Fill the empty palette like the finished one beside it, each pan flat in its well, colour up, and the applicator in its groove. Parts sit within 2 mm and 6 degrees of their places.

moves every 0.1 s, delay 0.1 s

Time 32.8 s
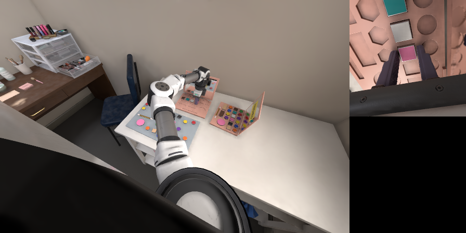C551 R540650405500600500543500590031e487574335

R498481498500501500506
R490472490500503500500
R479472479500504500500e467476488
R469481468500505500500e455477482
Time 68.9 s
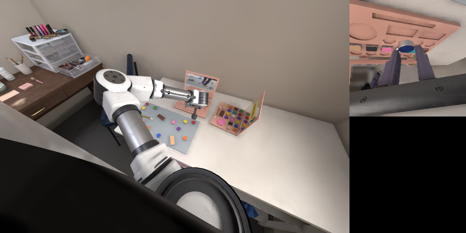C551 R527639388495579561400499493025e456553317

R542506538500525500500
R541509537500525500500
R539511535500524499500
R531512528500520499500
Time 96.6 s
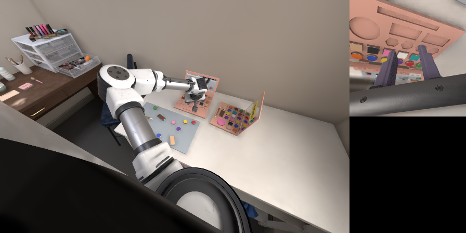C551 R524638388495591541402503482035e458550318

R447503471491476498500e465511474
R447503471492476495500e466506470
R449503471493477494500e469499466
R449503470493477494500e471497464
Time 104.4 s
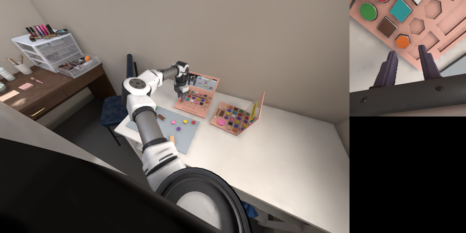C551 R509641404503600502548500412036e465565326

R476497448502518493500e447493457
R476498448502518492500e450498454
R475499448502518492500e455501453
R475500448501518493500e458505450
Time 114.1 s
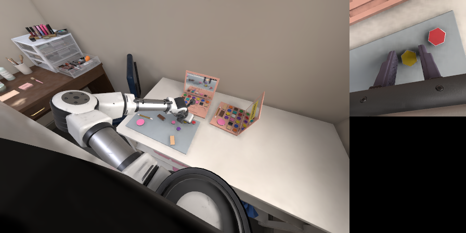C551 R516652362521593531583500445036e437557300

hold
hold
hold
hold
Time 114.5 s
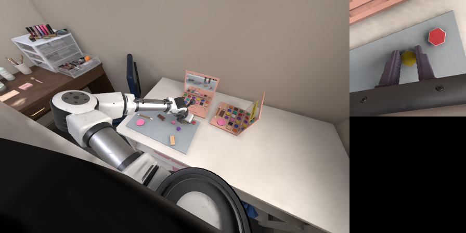C551 R516652362521593531583500445025e437557300

hold
R500491500500500500495
R500481501500501500500e502484496
R503472510500505500500
R507471522500510500500
R511480536500512501500
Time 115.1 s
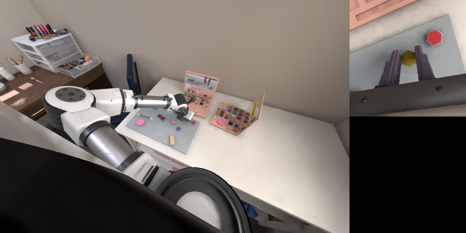C551 R517645364522593531582500443025e438552299

R513492545500512501500
R515501550500512500500
R515506550500512500500e522527531
R515510549500512500500e526527531
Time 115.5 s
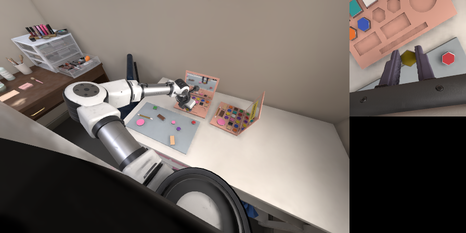C551 R522640380526593526571500429025e444557308

R514513546501511500500e527528529
R511513537501509500500e523523522
R507510526501507500500
R503506514
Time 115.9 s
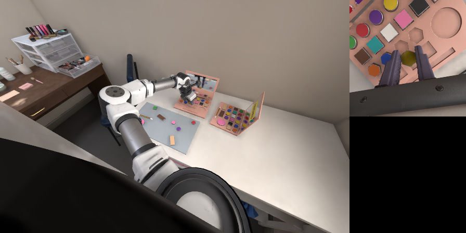C551 R527644398531593521559499419025e454568319

hold
hold
hold
R500506499500500501500
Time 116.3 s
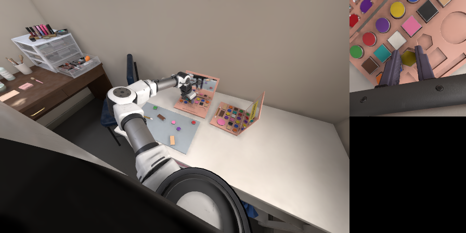C551 R528646402531593521556500417025e456570321

R500512499
R501513499
R500509500
R500504501
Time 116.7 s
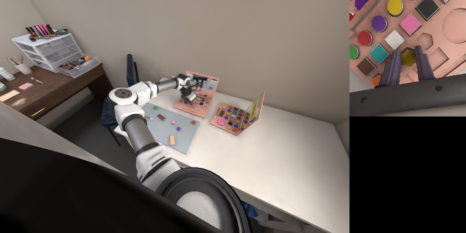C551 R528649402530593521556500417025e457572321

hold
hold
R500501500
hold
R500501500500500500510
R500502500500500500505
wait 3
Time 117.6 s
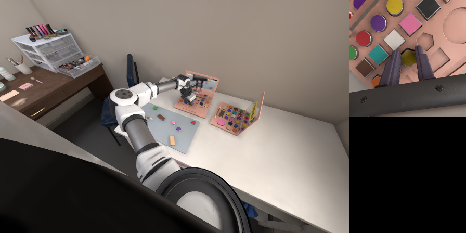C551 R528650402531593521556500417025e457573321

hold
hold
hold
R500490500
R499481498500499500506
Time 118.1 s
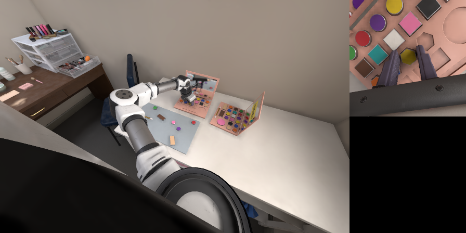C551 R528650402530593521556500417030e457573321

R494472488500495500500e489476490
R489472474500491500500e481469482
R483479461500489500500e473469473
R480490452500489499500e470472467
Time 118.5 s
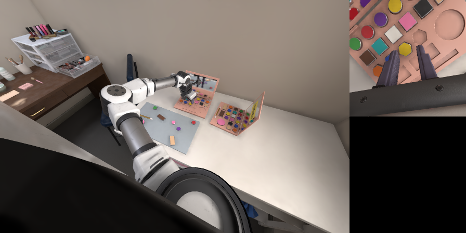C551 R526641397529593523561501421030e453565317

R478499447500489499500e471474464
R478502446500489500500e473476463
R478504446499490500500e477479464
R478506447499490500500e474491462
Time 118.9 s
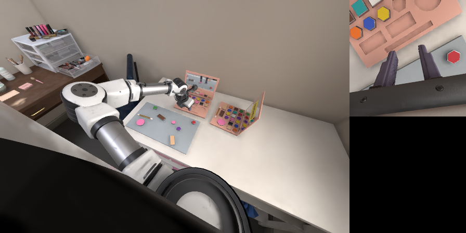C551 R518639377525593528573501432036e441554304

R478509448500489499500e472505460
R479511451500489499500e474509461
R483511460500491500500e482503469
R488510471500494500500e490501479
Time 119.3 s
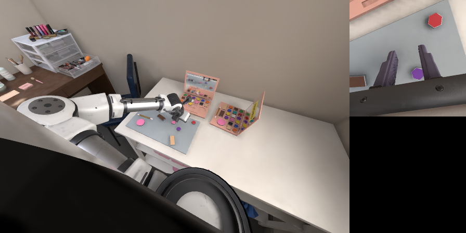C551 R509643355521593531583500444036e431553288

R494506485
R497503495499499500500
hold
hold
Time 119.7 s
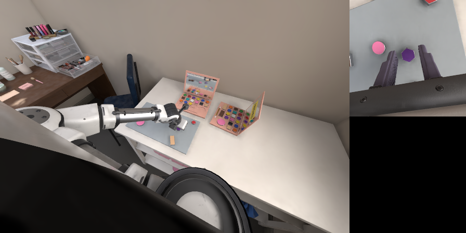C551 R506646347519593532586500448036e428553282

R500500500
R500504500
R500511502
R500515503
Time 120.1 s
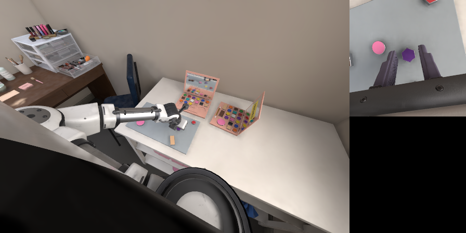C551 R506646347519593532586500449036e428553282

R500514502
R500510500
R500505500
hold
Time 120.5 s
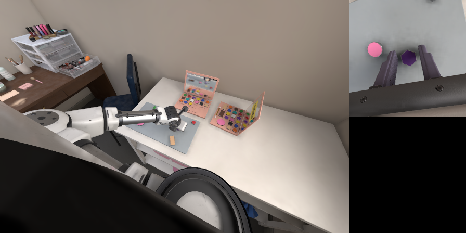C551 R506651348519593532586500448036e427558284

hold
R500500500500500500487
hold
hold
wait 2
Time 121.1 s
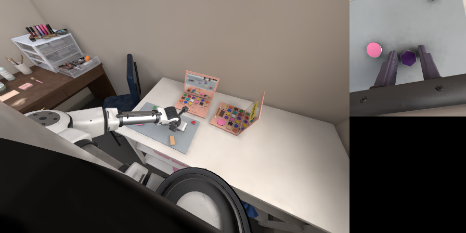C551 R505652348519593532586500448027e427558284

hold
hold
R500500500500500500497
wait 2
R500491500500500500495
R501481502500501500500
R507473511500505500500
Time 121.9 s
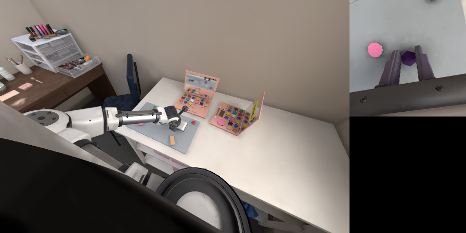C551 R505650348519593532586500449025e427558284

R514472523500509500500
R523480536500511500500e519490530
R528490544500511500500
R531498548500511500500
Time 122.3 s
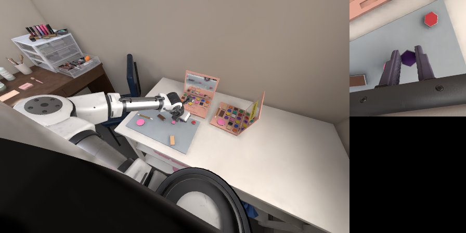C551 R512640359523593529579500439025e432552289

R531501549500511500500
R531503549500511500500e528520541
R530506548501511500500e531520539
R529509548501511501500e533523537
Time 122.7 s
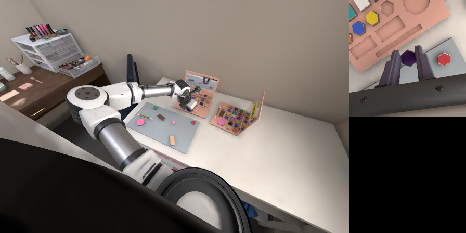C551 R525640379528593525568499427025e442558306

R527512545501510501500e534525534
R523513537500508500500e530522527
R516511526500506500500
R508507514
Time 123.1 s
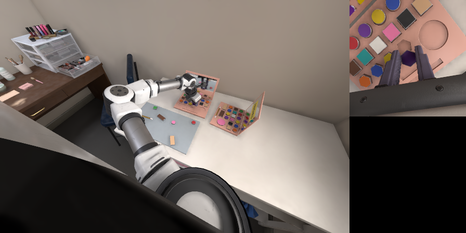C551 R535645395531593521558499418025e455568320

hold
hold
hold
R500500500
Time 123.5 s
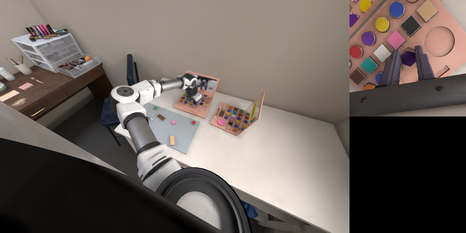C551 R536646398531593521556500417025e458570322

R500501500
R500506500
R500511500
R500512500501500501500
R500509500
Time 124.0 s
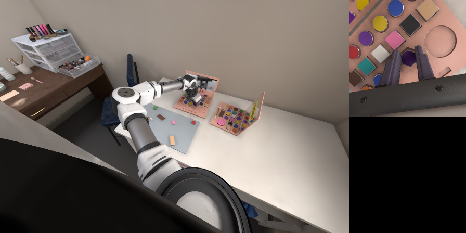C551 R536649398531593521556500417025e459572323

R500505500
hold
hold
R500502500499500500510
R500502500499500500505
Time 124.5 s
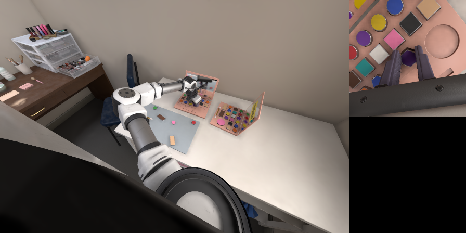C551 R536650398530593522556501417025e459572323

R500502500500500500500
hold
hold
hold
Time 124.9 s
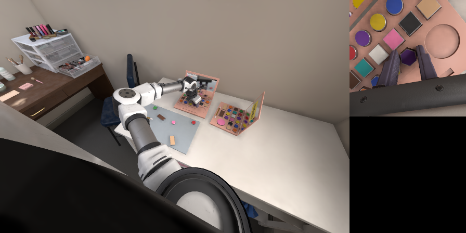C551 R536651398530593521556501417030e459573323

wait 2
R500490500
R499483500500500500495e498489498
R495484497e495489496
R491494494e492493494
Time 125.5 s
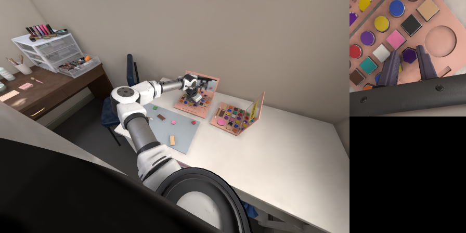C551 R536646398530593521556501417030e459571322

R488499492499500500495
R488500493
R493500495500500499495
R497501498
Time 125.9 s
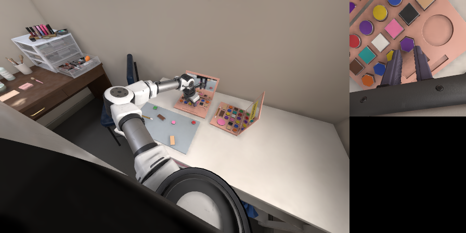C551 R532646395530593521556500417016e455569320

R500504500500500500495
R500507500
R500509500500500500497
R500508500
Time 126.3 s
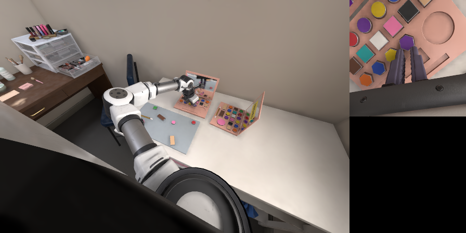C551 R531647395530593521556500417006e454570319

R501505501500500500497
R503502502
R504500502
R503500502
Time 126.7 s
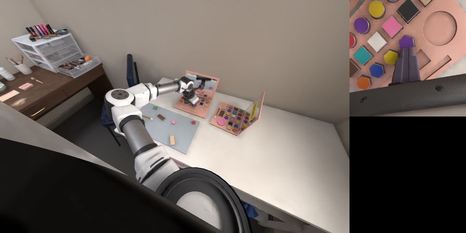C551 R532649395530593521556500417000e455571320

R503500503
R503500503
R504500502
R503499501
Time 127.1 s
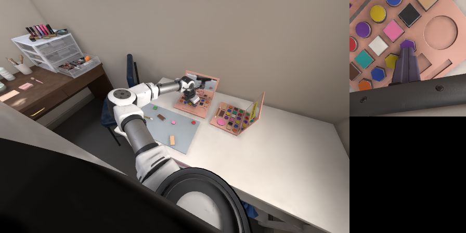C551 R533649396530593521556500417000e456572321

R502493501
R502487502e502492501
R507488505e507491504
R513493509
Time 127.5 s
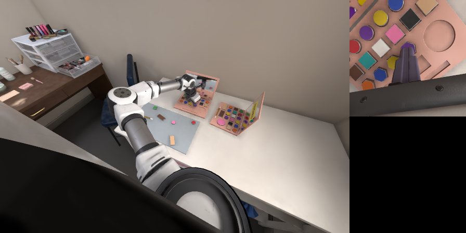C551 R534646397531593521557500418000e457571321

R515497510
R513497509
R508498505
R504499502500500500500
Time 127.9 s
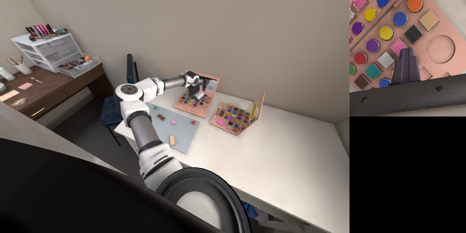C551 R540644400530593521556500417000e462570324

hold
hold
hold
R485499496499504502522
R470499491499509503500
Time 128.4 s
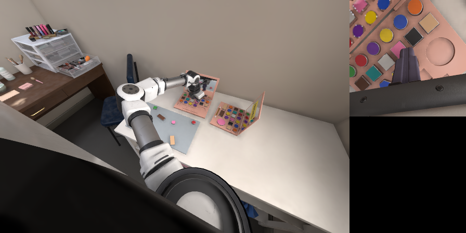C551 R540644401530593521556500417000e462570325

R454498486498513505500e474496482
R447499483498516506500e473497481
R442499483497518507500e473497479
R442499482497519507500e475497479
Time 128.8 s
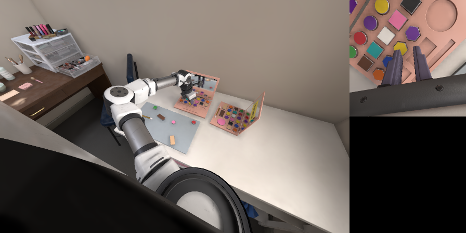C551 R525643396527595514542501409022e454569319

R442500482497519507500e478497480
R442500483498519507500e478496478
R441500483499517507500e479496478
R441501483500516507500e479494476
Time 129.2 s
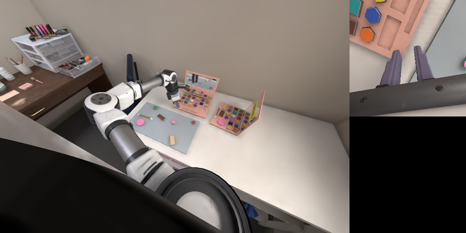C551 R501643388521598504517501401022e444568310

R442502483500515507500
R442503484500516506500
R442505484500516507500
R442505484500517507500e485496477
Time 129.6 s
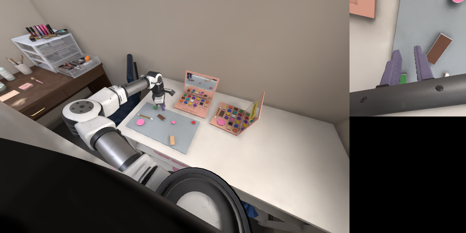C551 R478644381513599500495501400022e436567300

R443505484501517507500e486495477
R444504485501516507500e487496477
R454505488501513506500e490499482
R466504491501510504500e493499487
